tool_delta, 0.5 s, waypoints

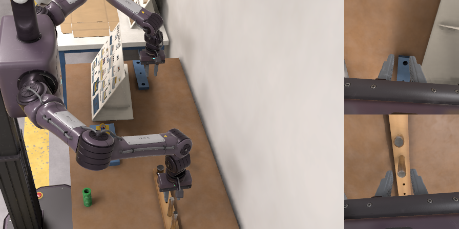R 108 1255 848, 0 100 0, -98 0 -21, 34. L 7 1250 1531, 0 100 0, -98 0 -20, 29. Base. Camera 1401, 6 70 71, 100 -8 0

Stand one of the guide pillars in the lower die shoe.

R500501536500500500500 L500500500500500500500 B500500500
